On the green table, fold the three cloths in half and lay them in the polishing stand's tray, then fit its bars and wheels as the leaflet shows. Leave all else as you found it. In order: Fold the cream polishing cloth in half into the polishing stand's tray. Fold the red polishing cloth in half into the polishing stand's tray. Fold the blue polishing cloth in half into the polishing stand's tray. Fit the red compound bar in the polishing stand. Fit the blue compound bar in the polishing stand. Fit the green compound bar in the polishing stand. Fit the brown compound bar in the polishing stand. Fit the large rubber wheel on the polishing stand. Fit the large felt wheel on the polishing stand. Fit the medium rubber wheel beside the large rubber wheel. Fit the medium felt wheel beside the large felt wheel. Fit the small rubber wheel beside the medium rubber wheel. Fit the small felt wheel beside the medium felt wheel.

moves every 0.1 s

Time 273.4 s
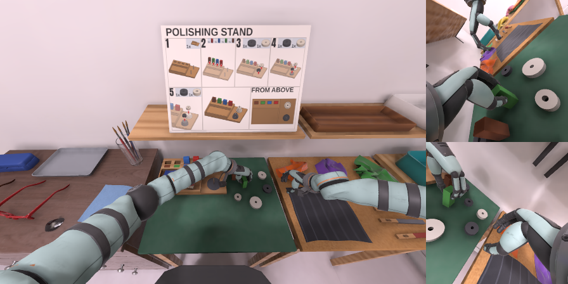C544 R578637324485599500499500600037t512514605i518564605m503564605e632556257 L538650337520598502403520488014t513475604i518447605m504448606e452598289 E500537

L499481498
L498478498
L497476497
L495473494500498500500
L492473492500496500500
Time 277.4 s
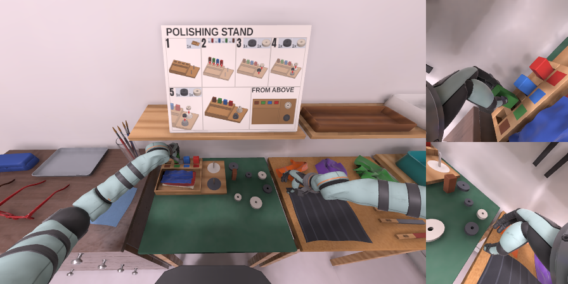C544 R578637324485599500499500600037t512514605i518564605m503564605e632556257 L456638364500599517496517402014t513475604i518447605m504448605e409603274 E500537

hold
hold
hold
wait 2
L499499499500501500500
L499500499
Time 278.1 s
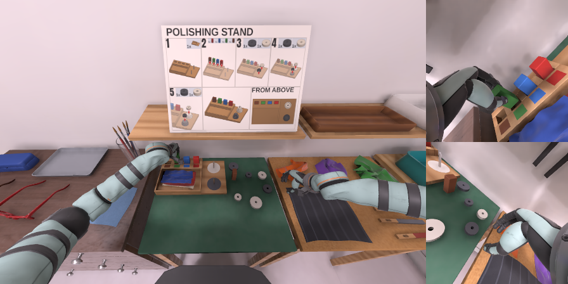C544 R578637324485599500499500600037t512514605i518564605m503564605e632556257 L455638364500598517496517402014t513475604i518447605m504448605e409603275 E500537

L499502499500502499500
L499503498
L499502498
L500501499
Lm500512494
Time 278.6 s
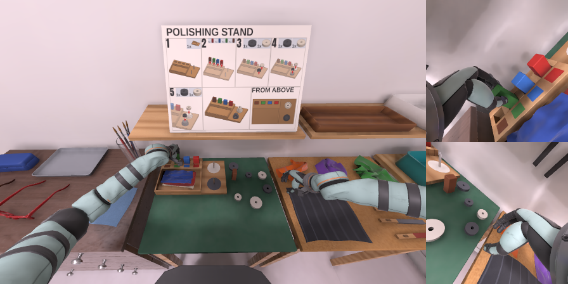C544 R578637324485599500499500600037t512514605i518564605m503564605e632556257 L455640364501599517494517402014t513475604i518447605m504448605e408603274 E500537

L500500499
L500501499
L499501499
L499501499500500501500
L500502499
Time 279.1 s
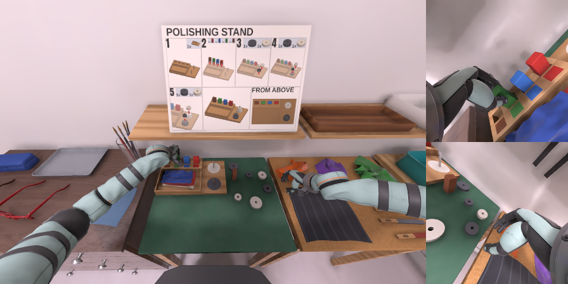C544 R578637324485599500499500600037t512514605i518564605m503564605e632556257 L455641364500599517494517402014t513475604i518448605m503449605e409603274 E500537

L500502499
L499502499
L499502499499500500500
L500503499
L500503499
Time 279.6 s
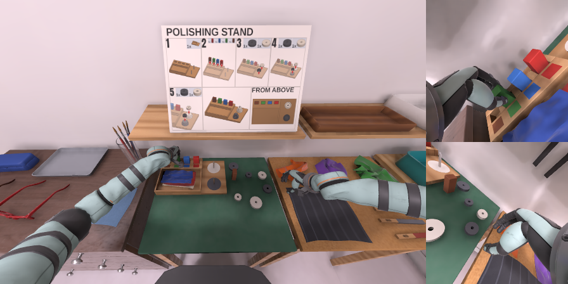C544 R578637324485599500499500600037t512514605i518564605m503564605e632556257 L456644364500599516494516402014t513475604i518448605m503449605e409604274 E500537

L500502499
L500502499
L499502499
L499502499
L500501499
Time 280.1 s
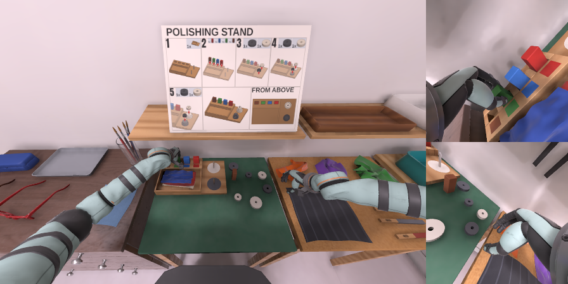C544 R578637324485599500499500600037t512514605i518564605m503564605e632556257 L455646365500599516494516402014t513475604i518448605m503449605e410604274 E500537

hold
Lt500477491
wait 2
Lt500488496i500506498m501506497
Lt501500500i500501500m500501500
Lt500501500i500499500m500499500
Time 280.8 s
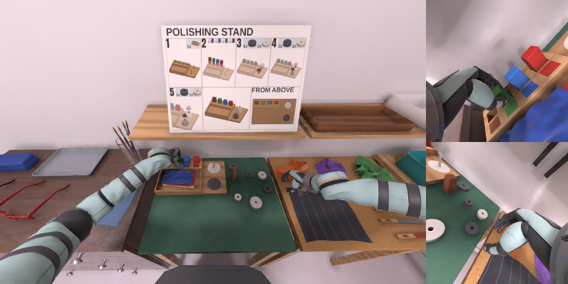C544 R578637324485599500499500600037t512514605i518564605m503564605e632556257 L456646365500599516494516402017t513477605i518447605m503448605e410604274 E500537

Lt500501500i500498500m500498500
Lt500501500i500498500m500498500
Lt500502500i500497500m500497500
L499499499t500508500i500491500m500490500
Lt500508500i500491500
Li500494500
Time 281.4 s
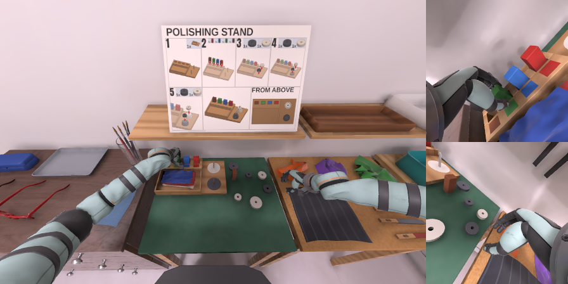C544 R578637324485599500499500600037t512514605i518564605m503564605e632556257 L455646364500599516494516401031t513483605i518439605m503439605e410604274 E500537

Lt500503500
Lt500501500
hold
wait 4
L500493498
L500484498
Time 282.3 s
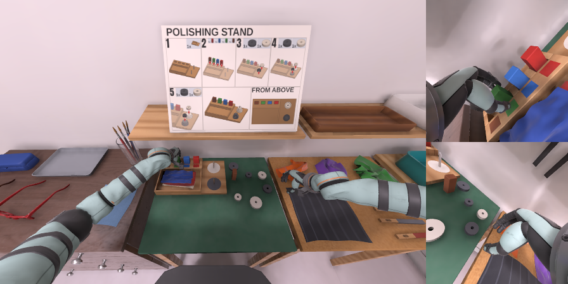C544 R578637324485599500499500600037t512514605i518564605m503564605e632556257 L456645364500599516494516401037t513486605i518436605m503436605e410604274 E500537

L499479496e494493504
L499479492
L501484486500501500500
L505490480500503500500
L509494477501506500500
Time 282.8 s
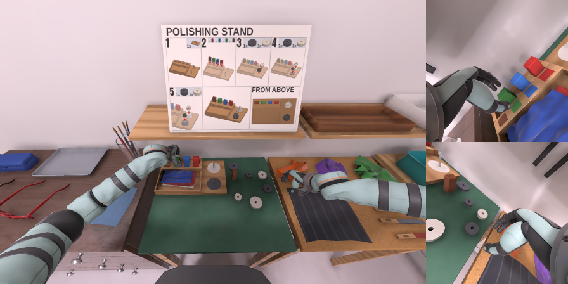C544 R578637324485599500499500600037t512514605i518564605m503564605e632556257 L456637360500599516493516402037t513486605i518436605m503436605e406603272 E500537

L513497476501510500500
L516498477501513501500
L519499478501513501500
L521499480501514500500
L522499481501514500500
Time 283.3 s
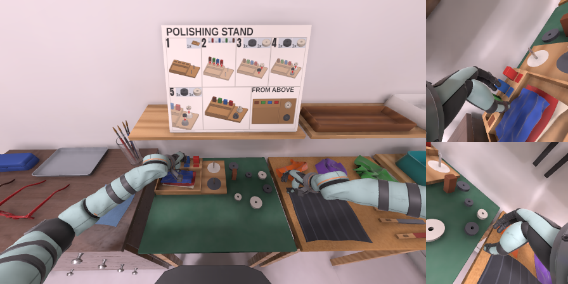C544 R578637324485599500499500600037t512514605i518564605m503564605e632556257 L467636347503598519469519407037t513486605i518436605m503436605e402604268 E500537

L521499483501514501500
L520499486501515501500
L520499489502515500500
L521499491502515500500
L523499492501515500500
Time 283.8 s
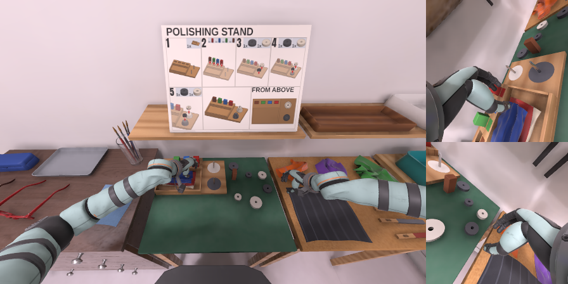C544 R578637324485599500499500600037t512514605i518564605m503564605e632556257 L479636340507598521444521420037t513486605i518436605m503436605e402602270 E500537

L524500494501515500500
L524500495502515501500
L524499496502515501500
L525499497501516500500
L525500499501516500500
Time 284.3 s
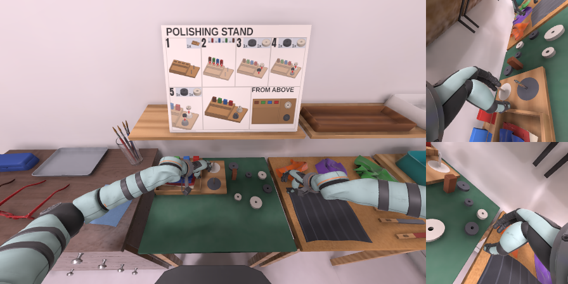C544 R578637324485599500499500600037t512514605i518564605m503564605e632556257 L493637338511597520423522440037t513486605i518436605m503436605e407599277 E500537

L524501500502515501500
L523501501502515501500
L522500501501515500500
L521499502501514500500
L520500502502514501500
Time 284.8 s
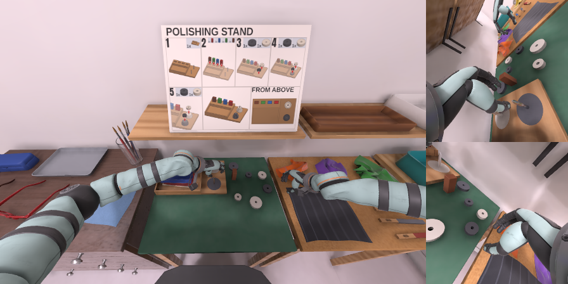C544 R578637324485599500499500600037t512514605i518564605m503564605e632556257 L506638339516597519409522465037t513486605i518436605m503436605e415593287 E500537

L519500503502514501500
L518499503501513500500
L518499503501512500500
L518500504502512501500
L517500505502512501500
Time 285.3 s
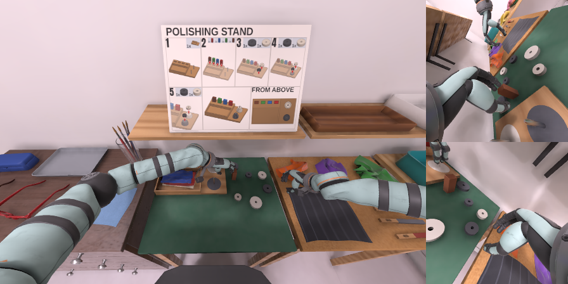C544 R578637324485599500499500600037t512514605i518564605m503564605e632556257 L517639342519597518403521489037t513486605i518436605m503436605e426589293 E500537

L516500505501511500500
L516500505501510500500
L515501507502509500500
L514504510502507500500
L510504508501504500500
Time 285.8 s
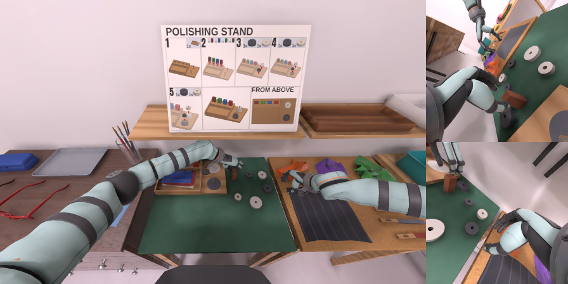C544 R578637324485599500499500600037t512514605i518564605m503564605e632556257 L525640346521596516402521506037t513486605i518436605m503436605e441590295 E500537

L505501503
hold
hold
L498498499500500500500
hold
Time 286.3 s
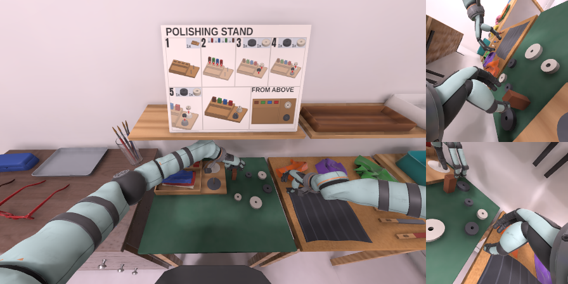C544 R578637324485599500499500600037t512514605i518564605m503564605e632556257 L527641347522596516403521509037t513486605i518436605m503436605e445590295 E500537

hold
L499502498
L499506498
L499508498
L499509498
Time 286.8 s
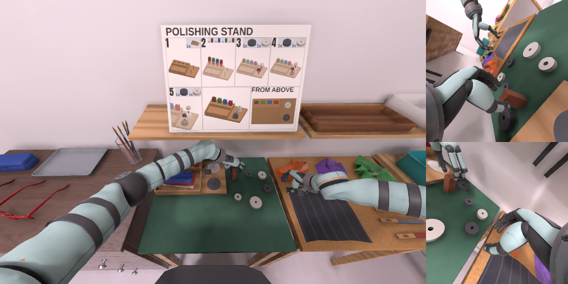C544 R578637324485599500499500600037t512514605i518564605m503564605e632556257 L527644347522596516403521509037t513486605i518436605m503436605e446591294 E500537

L499510499
L499509499
L499508499
L499507498
L499503498
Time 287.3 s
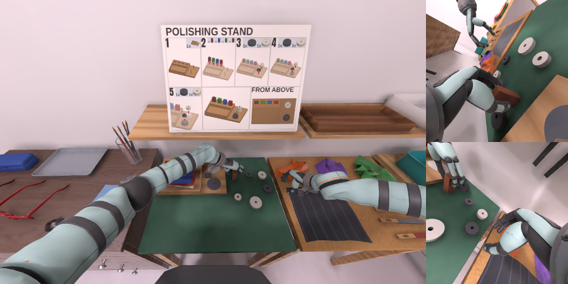C544 R578637324485599500499500600037t512514605i518564605m503564605e632556257 L527649347522596515403521509037t513486605i518436605m503436605e448593292 E500537

hold
hold
Lt500494500i500504500m500505500
hold
Li500504500
Lt500495500i500504500m500505500
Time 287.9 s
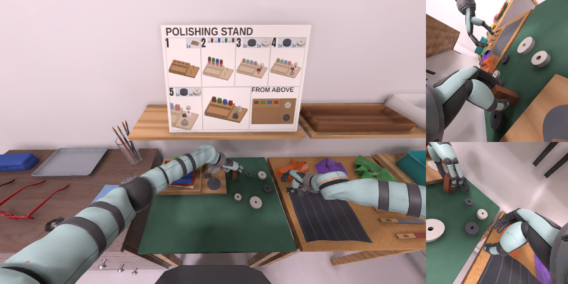C544 R578637324485599500499500600037t512514605i518564605m503564605e632556257 L527650347522596516403521509027t513480605i518440605m503441605e449594292 E500537

Lt500495500i500504500m500505500
Li500504500m500505500
Lt500496500i500504500m500505500
Lt500496500i500504500m500505500
Lt499500500i500504500m501500500
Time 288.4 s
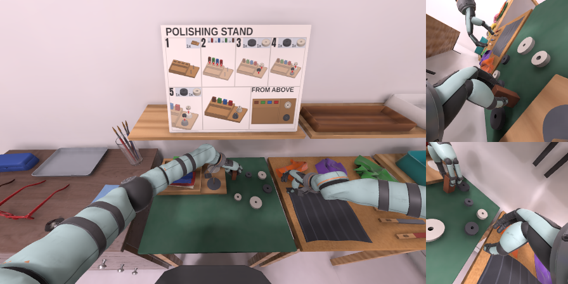C544 R578637324485599500499500600037t512514605i518564605m503564605e632556257 L527650347522596516403521509018t513476605i518445605m503446606e449594292 E500537

Lt500494498i500502499m501502499
Lt501485495i499507498m501505498
Lt502476491i499512496m500508497
L499498499500501500500t502476490i499514495m500509496
Lt502477491i499515495m500509496
